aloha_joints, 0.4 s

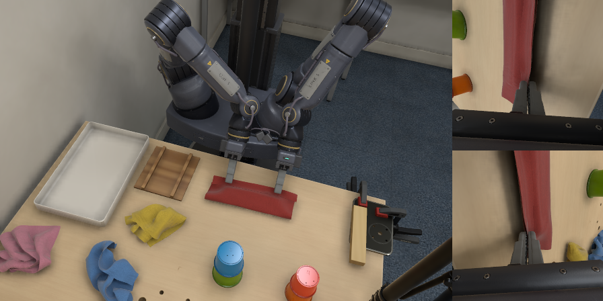R joints -38 45 25 120 -89 56 33, 363 81 30, 61 4 -79, 79 6 61, 2. L joints 7 4 8 152 -127 24 31, 349 228 29, 61 4 -79, -79 -6 -61, 2. Torso joints 326. Base. Camera 1049 234 988, -63 -16 -76, -31 95 6
[0.126, 0.070, 0.141, 2.646, -2.223, 0.423, 0.536, 0.02, -0.668, 0.788, 0.429, 2.102, -1.547, 0.984, 0.579, 0.02, 0.326, 0.000, 0.000, 0.000]

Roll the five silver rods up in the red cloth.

[0.116, 0.063, 0.144, 2.651, -2.196, 0.431, 0.516, 0.24, -0.669, 0.784, 0.433, 2.102, -1.539, 0.986, 0.574, 0.24, 0.326, 0.000, 0.000, 0.000]
